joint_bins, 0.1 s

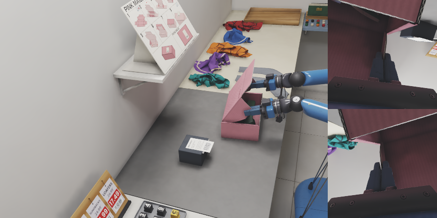R joints -16 -16 104 -56 -27 63, 534 -173 154, 95 -12 -28, 14 99 5, 6. L joints -28 -11 101 -60 -33 67, 545 90 159, 96 3 -28, -5 100 -5, 6. Torso joints 778. Base. Camera 487 1415 1076, 28 -78 -56, -96 -27 -9

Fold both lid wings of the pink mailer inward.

127 127 122 99 132 158 0 127 127 121 102 131 155 1 128 128 128 128
